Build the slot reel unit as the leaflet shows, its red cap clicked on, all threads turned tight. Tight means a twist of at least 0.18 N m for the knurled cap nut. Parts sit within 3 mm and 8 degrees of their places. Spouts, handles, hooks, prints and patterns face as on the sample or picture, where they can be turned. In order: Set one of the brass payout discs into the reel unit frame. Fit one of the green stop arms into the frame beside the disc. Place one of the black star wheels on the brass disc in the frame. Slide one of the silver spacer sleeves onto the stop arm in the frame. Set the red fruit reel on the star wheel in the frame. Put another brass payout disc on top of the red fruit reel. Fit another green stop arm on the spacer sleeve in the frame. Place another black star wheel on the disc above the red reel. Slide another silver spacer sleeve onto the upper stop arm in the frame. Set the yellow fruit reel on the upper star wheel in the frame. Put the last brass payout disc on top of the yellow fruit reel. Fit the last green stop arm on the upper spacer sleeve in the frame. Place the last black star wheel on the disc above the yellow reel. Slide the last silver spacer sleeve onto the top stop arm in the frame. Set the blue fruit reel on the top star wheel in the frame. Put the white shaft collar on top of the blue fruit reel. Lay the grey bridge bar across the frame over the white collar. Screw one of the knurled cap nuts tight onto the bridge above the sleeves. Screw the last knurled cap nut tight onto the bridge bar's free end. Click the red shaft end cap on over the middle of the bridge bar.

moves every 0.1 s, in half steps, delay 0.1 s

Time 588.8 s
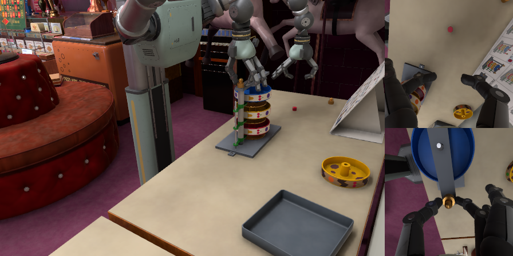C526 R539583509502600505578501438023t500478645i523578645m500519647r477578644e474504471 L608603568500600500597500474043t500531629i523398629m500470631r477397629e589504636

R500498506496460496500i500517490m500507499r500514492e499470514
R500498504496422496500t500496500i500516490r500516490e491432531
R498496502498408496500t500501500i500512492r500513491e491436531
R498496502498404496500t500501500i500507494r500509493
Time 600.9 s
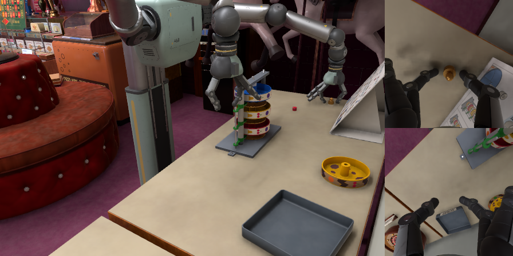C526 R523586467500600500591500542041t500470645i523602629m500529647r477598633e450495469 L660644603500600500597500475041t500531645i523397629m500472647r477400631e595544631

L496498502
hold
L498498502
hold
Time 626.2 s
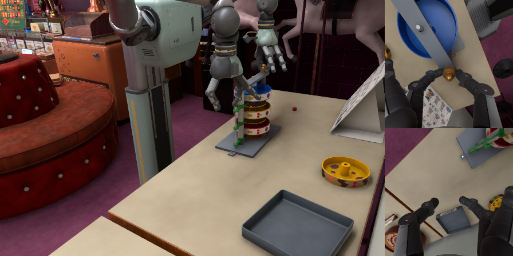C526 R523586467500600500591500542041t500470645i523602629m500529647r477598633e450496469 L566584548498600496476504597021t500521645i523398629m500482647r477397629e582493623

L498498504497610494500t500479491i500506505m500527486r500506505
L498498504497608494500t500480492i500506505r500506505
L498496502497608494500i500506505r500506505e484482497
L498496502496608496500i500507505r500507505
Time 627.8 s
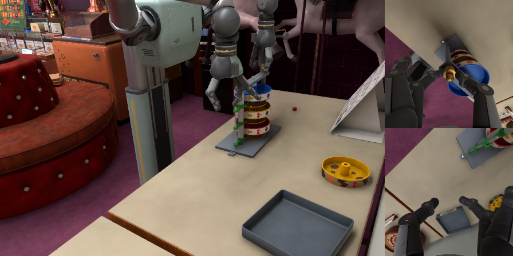C526 R523586466500600500591500542041t500470645i523602629m500529647r477598633e450496469 L567584549498600496507497400017t500520645i523420644m500485646r477416643e568476622

L496496504496608496500e504504498
L496496504497608494500e504504498
L496496504497608494500
L498496504496610496500e498498498
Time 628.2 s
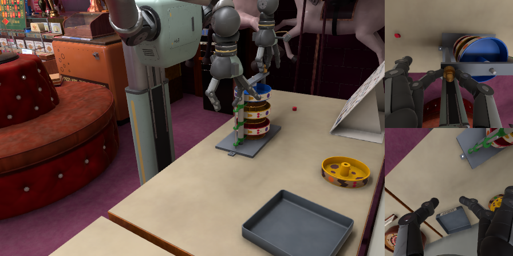C526 R523586466500600500591500542041t500470645i523602629m500529647r477598633e450496469 L567584549498600496431496428017t500520645i523422645m500484646r477416643e568476622

L498496504496612496500e504506498
L498496504496610496500
L498496504496608496500
L498496504496600496500
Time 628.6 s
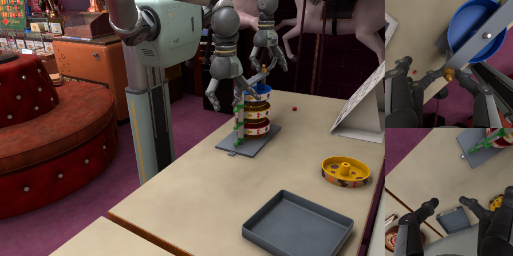C526 R523586466500600500591500542041t500470645i523602629m500529647r477598633e450496469 L567584548498600496400498503017t500519645i523422645m500484646r477416643e567476622

L498496504498564498500
hold
hold
L500496504500500500500
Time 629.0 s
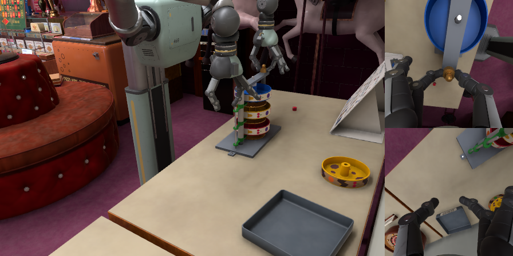C526 R523586466500600500591500542041t500470645i523602629m500529647r477598633e450496469 L566584548498600496413500550017t500519645i523422645m500484646r477416643e565474621

hold
Lt500485494m500521491r500497498
L500494504t500495499m500507498r500499499
Lt500501500m500499500r500499500
L500494504
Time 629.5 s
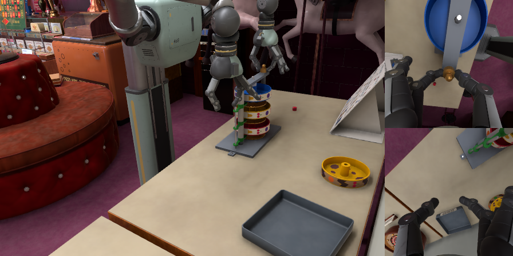C526 R523586466500600500591500542041t500470645i523602629m500529647r477598633e450496469 L566584548498600496413500550019t500520645i523422645m500483647r477417644e565474621

Lt500501499r500498499
L500496502m500500499
L500498500500492500500t500503500i500495498m500498500r500496498
L500500502502454502500t500507500i500489494m500493500r500492495
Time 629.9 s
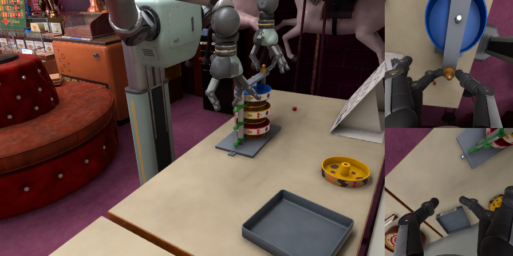C526 R523586467500600500591500542041t500470645i523602629m500529647r477598633e450496469 L566583548498600496413500549022t500521645i523422645m500481646r477415643e565473621

L500500504504412504500t500508500i500484491m500493500r500493496
L500498504504394504500t500506500i500484490r500489492
L500498506502390504500t500502500i500486491r500493495e522518504
L500500506502392504500i500491493r500492494
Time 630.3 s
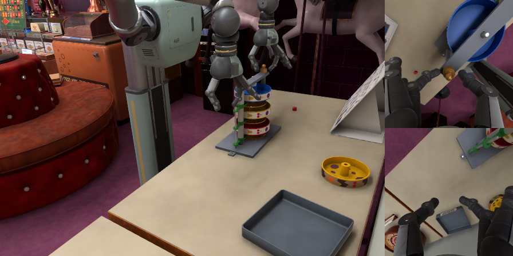C526 R523586466500600500591500542041t500470645i523602629m500529647r477598633e451496469 L567583548498600497401497486036t500528645i523405635m500475646r477407637e568477621

L498500506501390506500r500493494
L498500504503392506500i500497497
L500498504504390504500e514520497
L500498504504388504500r500496496
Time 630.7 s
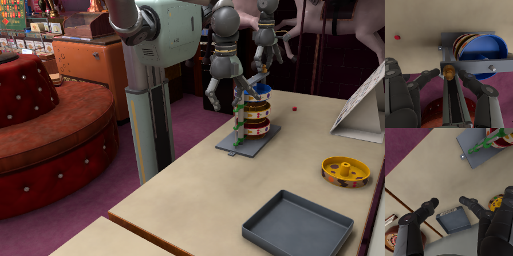C526 R523586467500600500591500542041t500470645i523602629m500529647r477598633e450495469 L566584549497600496443495418036t500528645i523401632m500474646r477401632e573481623

L498498504504388504500
L498498504504392504500e514518497
L498500504502390504500r500497498
L498500502502390504500
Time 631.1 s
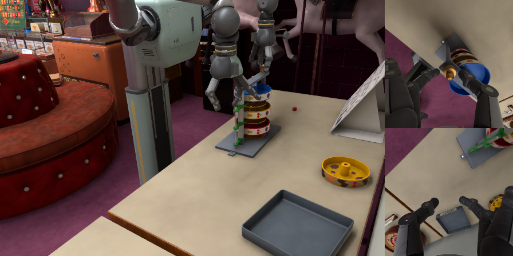C526 R523586467500600500591500542041t500470645i523602629m500529647r477598633e450496469 L566583549498600496525497403036t500528645i523400632m500474646r477400632e577485623

L498500502503392506500r500497497
L498498502503390506500i500496496e510518495
L498498502504392504500r500499499
L498498502504392504500
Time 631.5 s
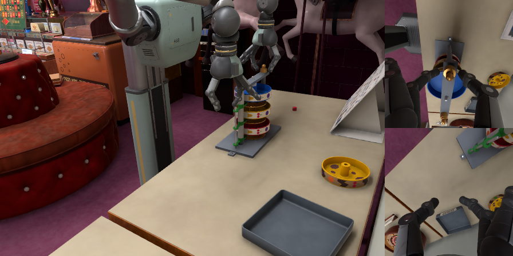C526 R523586467500600500591500542041t500470645i523602629m500529647r477598633e450496469 L566583549497600496588501453036t500528645i523400632m500474646r477397629e580490623

L500498502502388504500e510518495
L500500502502390504500e498498496
L498498502504390504500e496496496
L498498502503390506500
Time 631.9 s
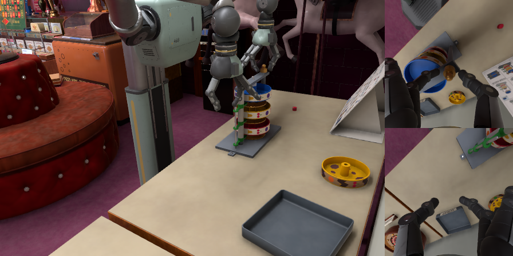C526 R523586467500600500591500542041t500470645i523602629m500529647r477598633e450495469 L566584549498600496594503534036t500528645i523400632m500474646r477397629e581492623

L500500502501390506500e500502498
L502500502502390504500e496494498
L500498502504392504500e500502496
L500498502503390506500e498498496
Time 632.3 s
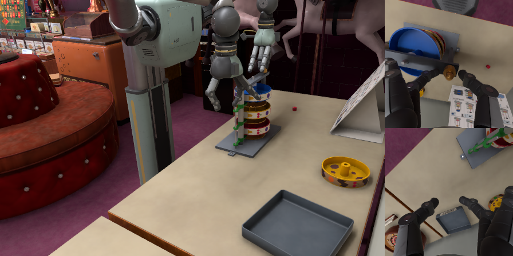C526 R523586467500600500591500542041t500470645i523602629m500529647r477598633e450496469 L566584548498600496537504593036t500528645i523400632m500474646r477397629e581492623

L500498502502390504500
L500498504502392504500e508514499
L500500504501398506500
L502498504502438502500
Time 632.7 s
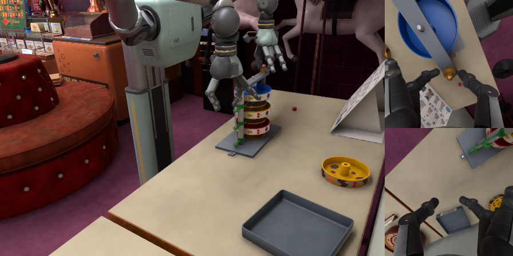C526 R523586466500600500591500542041t500470645i523602629m500529647r477598633e450495469 L566583548498600496457502590036t500528645i523400632m500474646r477397629e582494623

hold
L498498502500498500500
hold
hold
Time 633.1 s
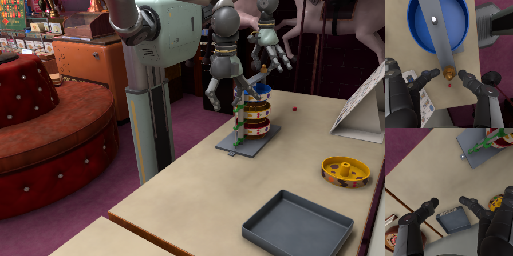C526 R523586467500600500591500542041t500470645i523602629m500529647r477598633e450495469 L566583548498600496441501581036t500528645i523400632m500474646r477397629e583495623

hold
L500502502500504500500t500496500i500497497m500503500
L498504502500506500500t500495500m500505500
L498504504500504500500t500495500
Lt500495500i500497497m500505500
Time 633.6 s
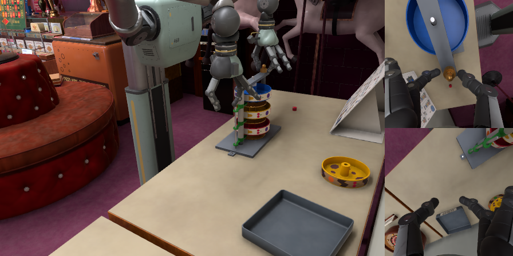C526 R523586467500600500591500542041t500470645i523602629m500529647r477598633e450495469 L566584548498600497443501582032t500526645i523400632m500476646r477397629e583495622

Lt500495500m500505500
L498498502498508500500t500495500
L498498502498546498500t500495500m500505500e494490500
L498498502498588496500t500496499i500497497m500505499r500501501
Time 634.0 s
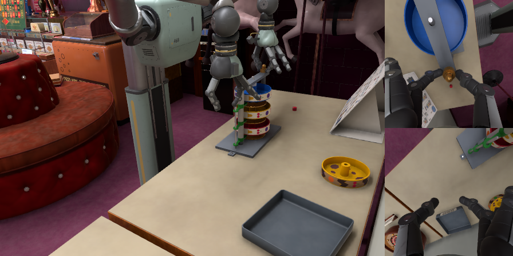C526 R523586467500600500591500542041t500470645i523602629m500529647r477598633e450495469 L566584548497600496445502584023t500521645i523401632m500481647r477397629e583496622

L498498502496606496500t500490496i500499499m500514494r500505504
L498498502496608496500t500483493i500502502m500523489r500506505e488480499
L500498502496608496500t500480491i500505504m500526487r500506505
L500498500496610496500t500479491i500506504m500526487r500506505
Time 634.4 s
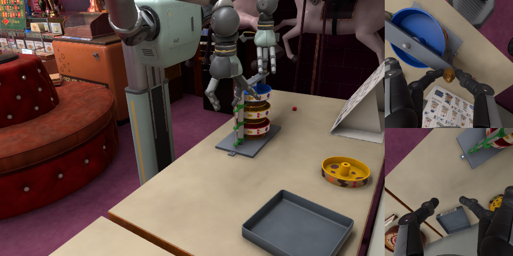C526 R522586467500600500591500542041t500470645i523602629m500529647r477598633e450496469 L565584549497600497516503599020t500521645i523403634m500484646r477401632e581492622

L500496500494608496500i500506504r500506505e486480501
L500496500494610496500i500505504r500507505
L500496500494612496500i500507504m500525488r500507504
L498496498494608496500r500506504e482478497
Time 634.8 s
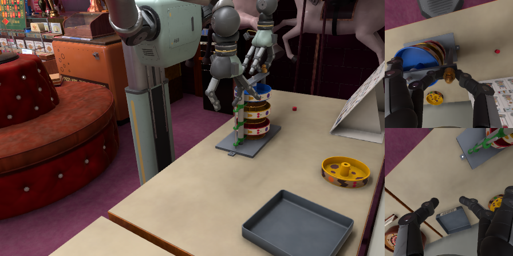C526 R523586467500600500591500543041t500470645i523602629m500529647r477598633e451496469 L566585549497600497584504554017t500520645i523409639m500485645r477407637e578487623

L498496496494610496500i500504502r500507504
L498498496500478502500i500504502r500507504
Li500505502r500505502
Lm500517491r500504502
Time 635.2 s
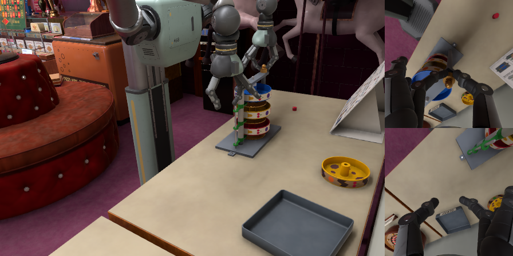C526 R523585468500600500590501543041t500470645i523602629m500529647r477598633e451496469 L566585552497600498599503512004t500514643i523415642m500492643r477416642e576485623

Lt500489495i500504502r500503501
Li500503501r500504502
Li500502501r500503501
Lt500495498i500495498m500508496r500495498
Lt500506501i500483491m500493501r500485491
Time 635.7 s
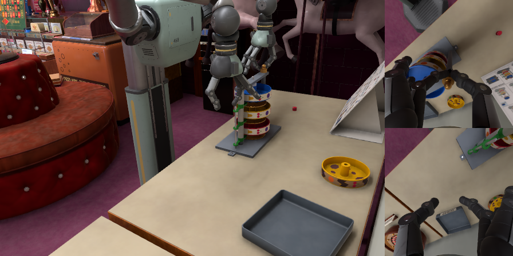C526 R523585467500600500591500542041t500470645i523602629m500529647r477598633e451496469 L565585552497600499596503526001t500512642i523422645m500493643r477422645e577486623

Lt500514502i500485491m500482503r500484490
L501494484t500515502i500487491m500481503r500487491
Lt500514502i500491493m500484503r500489492
Li500491493m500492501
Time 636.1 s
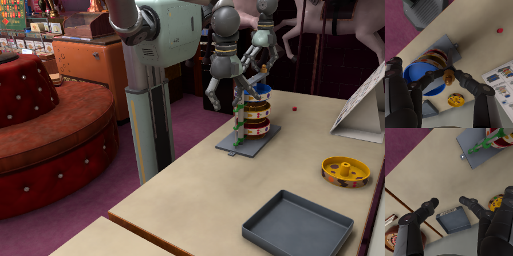C526 R523586466500600500591500542041t500470645i523602629m500529647r477598633e451496469 L566585550497600498596504526025t500522644i523407637m500479645r477407636e577486623

Lt500503500i500494495m500499500r500494496
Lt500499500r500496497
Lm500502500
Li500498498
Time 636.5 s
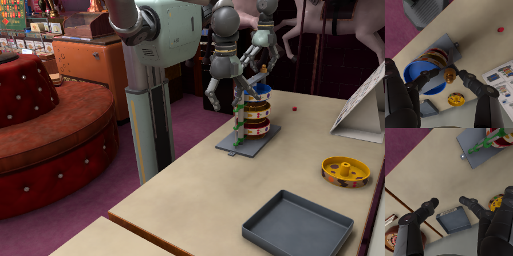C526 R522586467500600500591500542041t500470645i523602629m500529647r477598633e450495469 L565584550497600498596504526039t500529645i523399630m500473646r477398630e577486623

hold
hold
hold
hold
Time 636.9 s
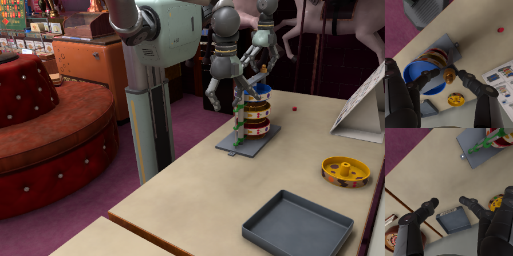C526 R523586466500600500591500542041t500470645i523602629m500529647r477598633e451496469 L566585550497600498596504527036t500528645i523399631m500474647r477397629e577486623

hold
L497500514502500498500
L496500522
L499500516502500500500
hold
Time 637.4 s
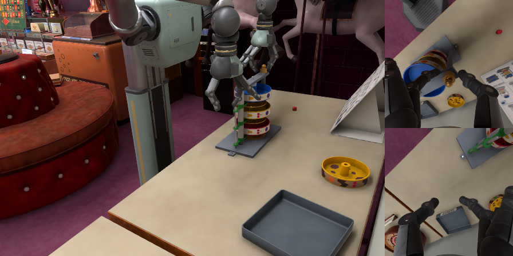C526 R523586466500600500591500542041t500470645i523602629m500529647r477598633e450496469 L565585552497600499596503526036t500528645i523399631m500474647r477397629e577486624

hold
L498498500
L499494488496500500500
L500490478494492498500
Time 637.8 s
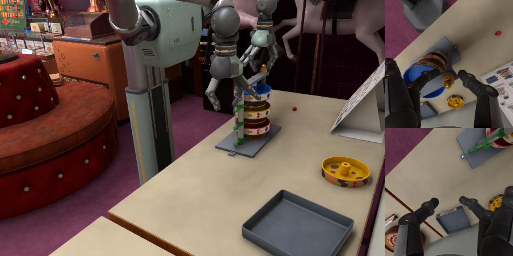C526 R523586467500600500591500542041t500470645i523602629m500529647r477598633e450496469 L565585552497600499596503526036t500528645i523399631m500474647r477397629e577486624

L499492484496458500500
L500496496500424502500
L502498500502408504500e510516497
L500500502502402504500
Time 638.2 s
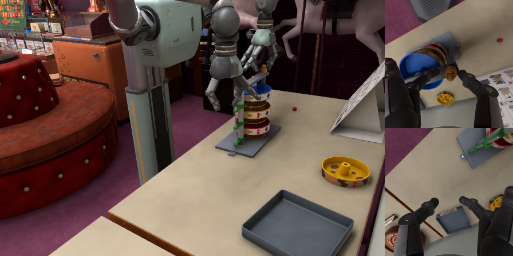C526 R522586466500600500591500542041t500470645i523602629m500529647r477598633e450496469 L565583548498600496584503554036t500528645i523399631m500474647r477397629e578488623

L500498502502404504500
L500498504502404504500e510518497
L502500504502404504500
L500498502502410504500
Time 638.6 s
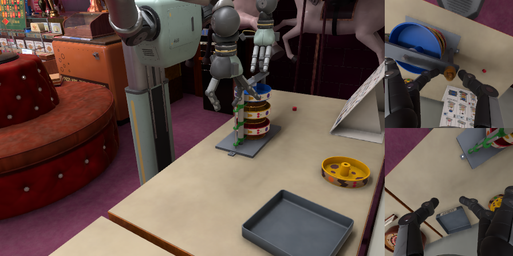C526 R523586466500600500591500542041t500470645i523602629m500529647r477598633e450496469 L566583548498600496527504596036t500528645i523399631m500474647r477397629e580491623

L500498504502444504500
L500500504500482502500
hold
L498498502
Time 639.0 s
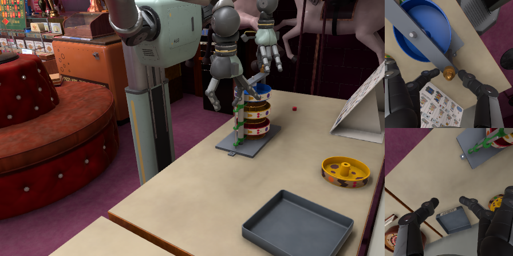C526 R523586466500600500591500542041t500470645i523602629m500529647r477598633e450496469 L566584548498600496483503598036t500528645i523399631m500474647r477397629e582494623

L498498502t500498500i500498498m500502500e494492496
L500500504t500495500m500505500e496494496
hold
Lt500495500m500505500
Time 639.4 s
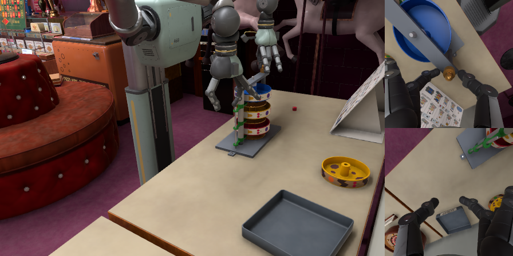C526 R523586467500600500591500542041t500470645i523602629m500529647r477598633e450495469 L566584548498600496483503599033t500526645i523400631m500475647r477397629e582493623

Lt500495500m500505500
Lt500495500m500505500
Lt500495500m500505500
Lt500499500m500502500
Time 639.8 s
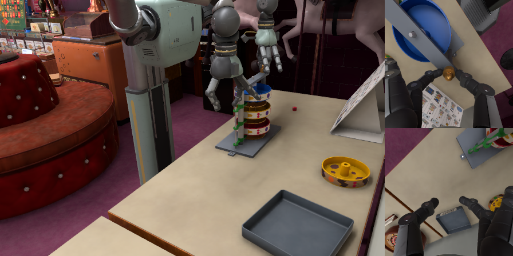C526 R523586467500600500591500542041t500470645i523602629m500529647r477598633e450495469 L566584548498600496483503599021t500521645i523400631m500481647r477397629e582493623

Lt500489496i500499499m500517493r500502502
Lt500478490i500502501m500533483r500505504
Lt500470484i500505504m500543472r500508506
Li500506505m500541473r500507505
Lt500470484i500505503m500542473r500506505
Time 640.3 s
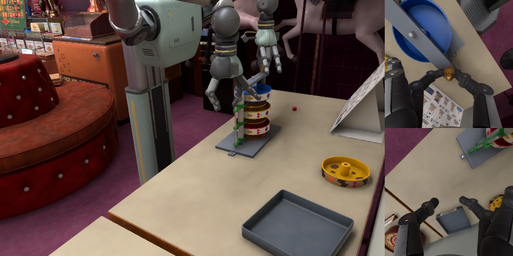C526 R523586466500600500591500542041t500470645i523602629m500529647r477598633e450495469 L566584548498600496483503599016t500518644i523406636m500484646r477403634e582493623

Li500503502r500507504
Lt500471485i500502502r500507504
Li500506503r500507504
Li500504502r500507504
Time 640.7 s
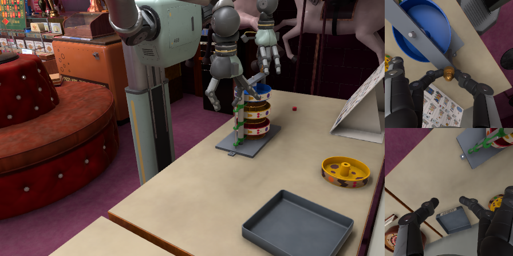C526 R523586467500600500591500542041t500470645i523602629m500529647r477598633e450495469 L566584548498600496483503599016t500518644i523409639m500484646r477412639e582493623

L500498502500510498500i500501501r500507504
L500498502500522498500r500507504
L500496502498526498500r500506503
L500498502498528500500
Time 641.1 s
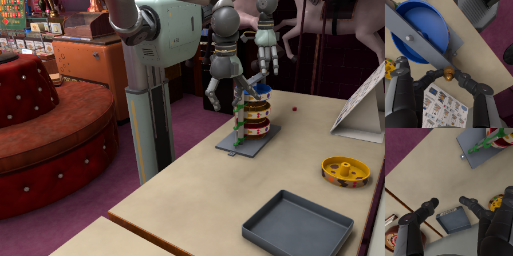C526 R523586467500600500591500542041t500470645i523602629m500529647r477598633e450495469 L566584548498600497494503600016t500518644i523414642m500484646r477419644e581493622

L500498502500528500500
L500496502500528498500
L500498502498526498500
L500498502498526498500
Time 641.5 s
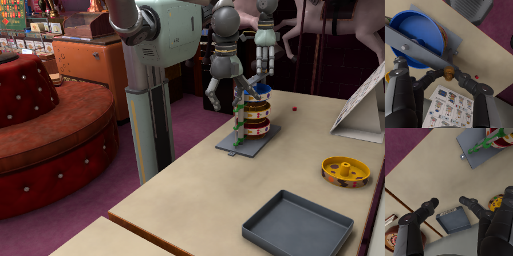C526 R523586467500600500591500542041t500470645i523602629m500529647r477598633e451495469 L566584549498600497515504599016t500518644i523413641m500484646r477422645e581492623

L500496502500528498500
L498498502500528500500e492492497
L498498502498526500500
L500496502498526498500
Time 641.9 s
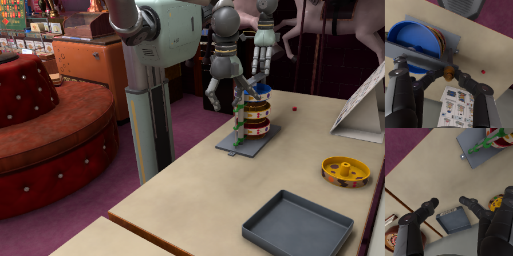C526 R523586467500600500591500542041t500470645i523602629m500529647r477598633e450496469 L566584549498600497535504594016t500518644i523413641m500484646r477422645e580491623

L500496502500528498500
L498498502500528498500
L498498502498526500500
L498496502498526500500
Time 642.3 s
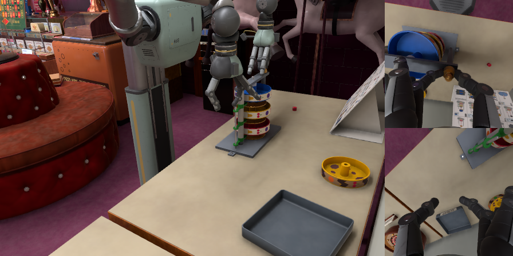C526 R523586467500600500591500542041t500470645i523602629m500529647r477598633e450496469 L566584549498600497554504584016t500518644i523413641m500484646r477422645e579490623

L498496502498528498500
L498498502498526498500
L498496502500516500500
hold
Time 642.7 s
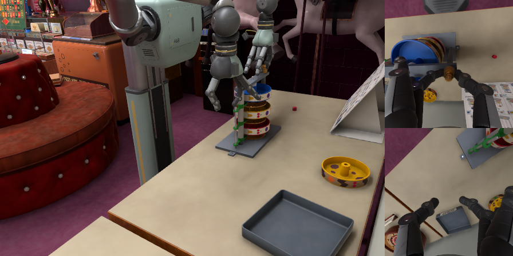C526 R523586467500600500591500542041t500470645i523602629m500529647r477598633e450496469 L566584549498600496569504572016t500518644i523413641m500484646r477422645e579489623

hold
L498496502498544498500e492488497
L498496502496590496500
L498496502496606496500e484478497
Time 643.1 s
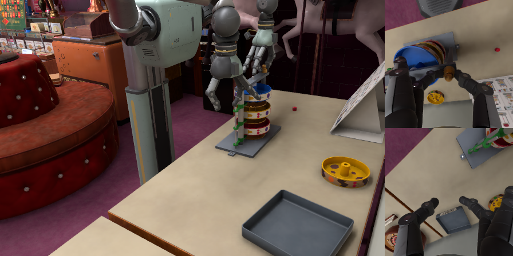C526 R523586467500600500591500542041t500470645i523602629m500529647r477598633e450496469 L566584549498600496584504554016t500518644i523413641m500484646r477422645e578488623

L498496502496608496500
L496496502497608494500
L496496502497608494500e481480492
L496496502498608496500
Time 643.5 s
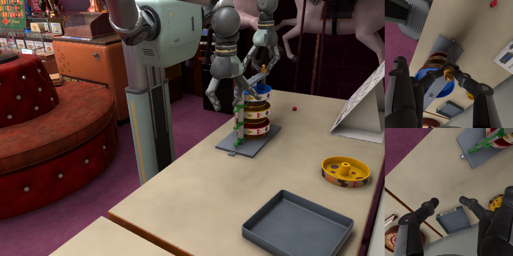C526 R523586467500600500591500542041t500470645i523602629m500529647r477598633e450495469 L566584549498600496597501475016t500518644i523413641m500484646r477422645e575484623

L496496502498604496500
L496496502496608496500e478480494
L496496502496606496500
L494496501497606494500
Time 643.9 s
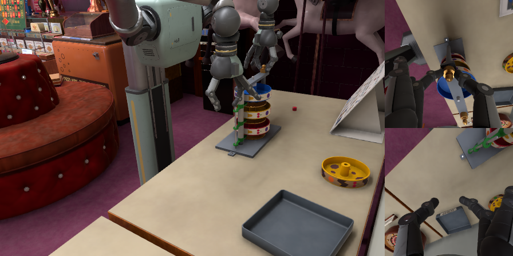C526 R523586467500600500591500542041t500470645i523602629m500529647r477598633e450496469 L567584549497600497549499413016t500518644i523413641m500484646r477422645e571479622

L494496501494606496500
L496496502496606496500e496494498
L496496502496606496500
L494496501496608496500e504504500
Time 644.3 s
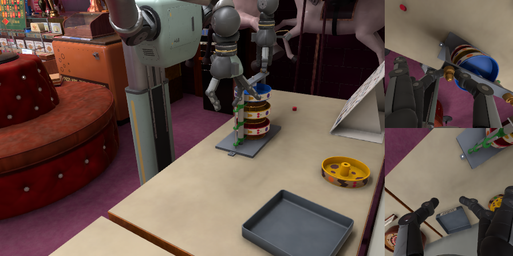C526 R523586467500600500591500542041t500470645i523602629m500529647r477598633e450495469 L567584549498600497471497404016t500519644i523413641m500484646r477422645e568476621

L494496503496606496500
L496496504496606498500e504504500
L496496504496606496500
L496496504496606496500e506506500
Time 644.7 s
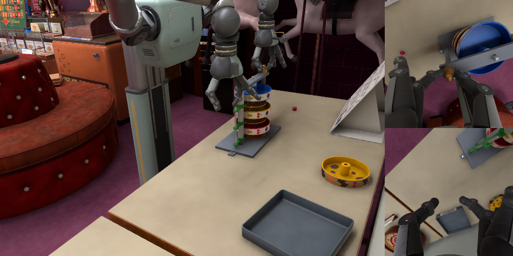C526 R523586466500600500591500542041t500470645i523602629m500529647r477598633e450496469 L567584548498600497411497455016t500518644i523413641m500484646r477422645e567476621

L496496504496608496500
L496496504496608498500
L496496504498600498500
L496496504498560498500
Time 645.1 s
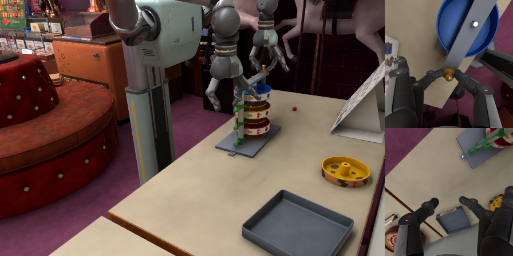C526 R523586467500600500591500542041t500470645i523602629m500529647r477598633e450496469 L566584548498600496406500533016t500518644i523413641m500484646r477422645e566475621

L498496504500522500500
hold
hold
L498494504t500477489m500533482
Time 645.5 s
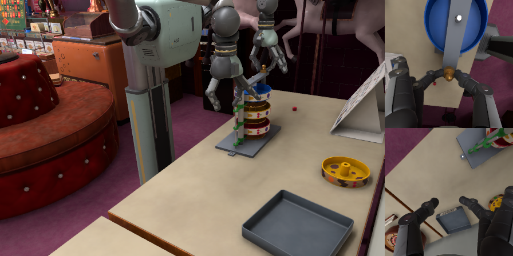C526 R523586466500600500591500542041t500470645i523602629m500529647r477598633e450496469 L566584548498600497413500550016t500518644i523413641m500484646r477422645e565474620

L498492504t500492497i500499500m500512496
Lt500501500m500501500
Lm500500499
Lt500501500m500500499
L500498506500492502500m500501499
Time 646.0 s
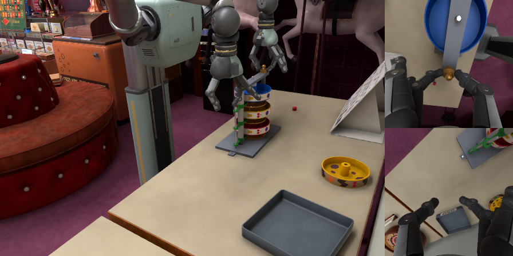C526 R523586467500600500591500542041t500470645i523602629m500529647r477598633e450496469 L566583548498600497413500550021t500520645i523413641m500481647r477422645e565474620

L501500506500452504500t500503500m500499500
L501500506502412504500t500507500i500496497m500495500r500492496
L500498506504394504500t500507500i500490493m500492500r500486492
L500498506504390504500i500489492r500486492
